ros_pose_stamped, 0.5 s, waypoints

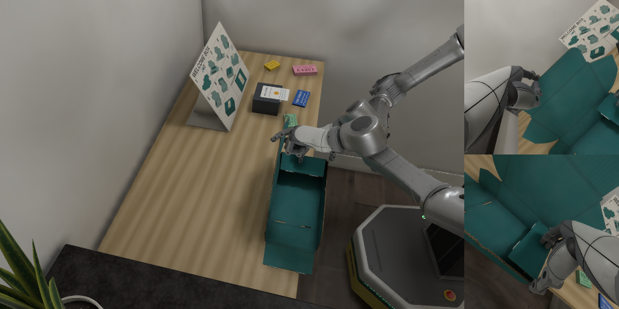R 584 -6 874, -7 -6 -100, 100 -5 -6, 86, tips 10 -2 133, 25 103 135, 6 98 135, -11 104 132. L 693 131 1043, 31 -6 -95, -88 37 -31, 0, tips 27 -85 102, 31 -118 132, 5 -44 70, -11 -40 63. Base. Camera 818 811 1806, 5 -66 -75, -100 -7 0
right_pose: {position: {x: 0.5838, y: -0.0062, z: 0.8738}, orientation: {x: -0.723, y: -0.690, z: 0.043, w: 0.003}}
right_gripper: {position: 0.0862}
right_thumb: {thumb_x: 0.0101, thumb_y: -0.0019, thumb_z: 0.1332}
right_index: {index_x: 0.0246, index_y: 0.1030, index_z: 0.1354}
right_middle: {middle_x: 0.0062, middle_y: 0.0981, middle_z: 0.1349}
right_ring: {ring_x: -0.0112, ring_y: 0.1039, ring_z: 0.1316}
left_pose: {position: {x: 0.6929, y: 0.1314, z: 1.0428}, orientation: {x: -0.550, y: 0.820, z: -0.112, w: 0.114}}
left_gripper: {position: 0.0000}
left_thumb: {thumb_x: 0.0273, thumb_y: -0.0855, thumb_z: 0.1016}
left_index: {index_x: 0.0312, index_y: -0.1184, index_z: 0.1317}
left_middle: {middle_x: 0.0053, middle_y: -0.0439, middle_z: 0.0699}
left_ring: {ring_x: -0.0108, ring_y: -0.0404, ring_z: 0.0631}
base: {forward: 0.0000, left: 0.0000, turn_left: 0.000}

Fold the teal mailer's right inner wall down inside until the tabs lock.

right_pose: {position: {x: 0.5820, y: -0.0083, z: 0.8718}, orientation: {x: -0.723, y: -0.689, z: 0.053, w: 0.010}}
right_gripper: {position: 0.0900}
right_thumb: {thumb_x: 0.0098, thumb_y: -0.0016, thumb_z: 0.1334}
right_index: {index_x: 0.0247, index_y: 0.1035, index_z: 0.1352}
right_middle: {middle_x: 0.0062, middle_y: 0.1064, middle_z: 0.1358}
right_ring: {ring_x: -0.0111, ring_y: 0.1045, ring_z: 0.1315}
left_pose: {position: {x: 0.6929, y: 0.1314, z: 1.0428}, orientation: {x: -0.549, y: 0.821, z: -0.110, w: 0.113}}
left_thumb: {thumb_x: 0.0275, thumb_y: -0.0855, thumb_z: 0.1028}
left_index: {index_x: 0.0311, index_y: -0.1194, index_z: 0.1306}
left_middle: {middle_x: 0.0055, middle_y: -0.0436, middle_z: 0.0698}
left_ring: {ring_x: -0.0110, ring_y: -0.0403, ring_z: 0.0630}
base: {forward: 0.0002, left: 0.0001, turn_left: 0.000}
